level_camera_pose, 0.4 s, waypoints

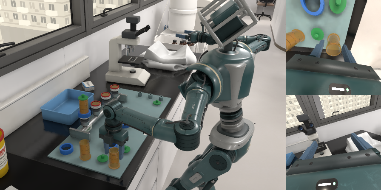R 273 467 1845, -81 1 58, 58 -1 81, 110. L -97 738 919, 0 100 1, 88 1 -47, 58. Base. Camera 1662, 1 45 89, 100 -3 0
R568617711419501558558499581110 L476685480500600501588501453058 B500500500

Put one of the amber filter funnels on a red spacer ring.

L476685480500600501588501453037
